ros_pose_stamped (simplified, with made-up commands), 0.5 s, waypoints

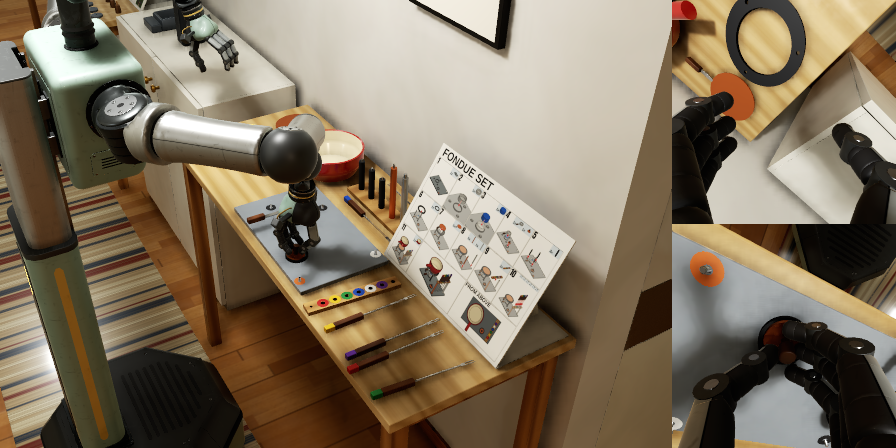R 390 -277 45, -6 9 -99, -48 87 11, 11, tips 0 -12 145, 23 8 145, 0 16 147, -23 6 145. L 491 422 203, 24 -24 -94, -53 78 -33, 88, tips 0 54 145, 23 -52 147, 0 -52 147, -23 -52 147. Base. Camera -224 -1559 1135, 40 71 -59, 87 -49 -1
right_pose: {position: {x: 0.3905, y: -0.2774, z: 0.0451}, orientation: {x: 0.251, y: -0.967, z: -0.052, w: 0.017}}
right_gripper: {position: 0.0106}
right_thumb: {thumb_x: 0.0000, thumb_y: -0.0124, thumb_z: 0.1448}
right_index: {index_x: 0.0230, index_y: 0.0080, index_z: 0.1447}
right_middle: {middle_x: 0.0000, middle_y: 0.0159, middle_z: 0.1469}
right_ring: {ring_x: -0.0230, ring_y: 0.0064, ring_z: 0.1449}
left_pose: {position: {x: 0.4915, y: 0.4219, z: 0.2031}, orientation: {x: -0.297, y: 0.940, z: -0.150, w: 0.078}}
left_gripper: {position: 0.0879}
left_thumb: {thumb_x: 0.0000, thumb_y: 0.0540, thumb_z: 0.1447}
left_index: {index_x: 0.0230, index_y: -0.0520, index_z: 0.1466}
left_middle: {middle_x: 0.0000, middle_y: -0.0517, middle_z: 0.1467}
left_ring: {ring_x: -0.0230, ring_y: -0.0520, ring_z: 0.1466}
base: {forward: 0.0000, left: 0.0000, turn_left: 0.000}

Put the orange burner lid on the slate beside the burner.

right_pose: {position: {x: 0.3896, y: -0.2777, z: 0.0473}, orientation: {x: 0.250, y: -0.967, z: -0.048, w: 0.016}}
right_gripper: {position: 0.0000}
right_thumb: {thumb_x: 0.0000, thumb_y: -0.0069, thumb_z: 0.1428}
right_index: {index_x: 0.0230, index_y: 0.0087, index_z: 0.1447}
right_middle: {middle_x: 0.0000, middle_y: 0.0040, middle_z: 0.1429}
right_ring: {ring_x: -0.0230, ring_y: 0.0066, ring_z: 0.1449}
left_pose: {position: {x: 0.4915, y: 0.4208, z: 0.2035}, orientation: {x: -0.293, y: 0.941, z: -0.148, w: 0.078}}
left_gripper: {position: 0.0888}
left_thumb: {thumb_x: 0.0000, thumb_y: 0.0540, thumb_z: 0.1448}
left_index: {index_x: 0.0230, index_y: -0.0524, index_z: 0.1466}
left_middle: {middle_x: 0.0000, middle_y: -0.0520, middle_z: 0.1467}
left_ring: {ring_x: -0.0230, ring_y: -0.0523, ring_z: 0.1466}
base: {forward: -0.0002, left: -0.0002, turn_left: 0.000}
